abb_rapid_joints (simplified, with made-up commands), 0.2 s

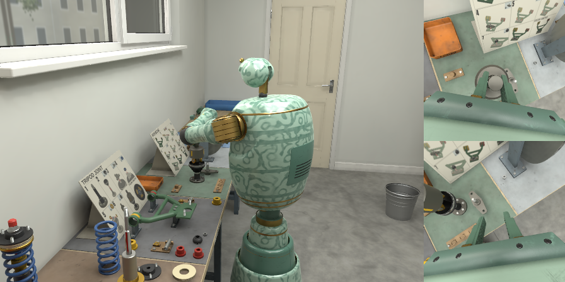R joints 43 54 -36 114 81 -96 -123, 526 -294 212, 47 11 -87, 23 -97 0, 40. L joints 77 -6 -72 69 70 -108 -76, 588 -76 232, 50 1 -86, 4 -100 1, 26. Torso joints 334. Base. Camera -859 1260 838, 67 -68 -29, -71 -70 0
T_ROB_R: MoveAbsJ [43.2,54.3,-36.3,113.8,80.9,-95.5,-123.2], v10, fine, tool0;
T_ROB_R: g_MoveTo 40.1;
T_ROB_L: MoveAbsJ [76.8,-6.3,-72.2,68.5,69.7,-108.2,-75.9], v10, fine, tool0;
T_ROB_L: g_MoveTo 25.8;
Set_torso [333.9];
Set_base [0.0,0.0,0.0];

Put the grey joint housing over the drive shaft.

T_ROB_R: MoveAbsJ [43.1,54.4,-36.3,114.0,80.8,-95.5,-123.1], v10, fine, tool0;
T_ROB_L: MoveAbsJ [76.8,-6.0,-72.1,69.4,69.9,-108.9,-75.3], v20, fine, tool0;
T_ROB_L: g_MoveTo 13.1;
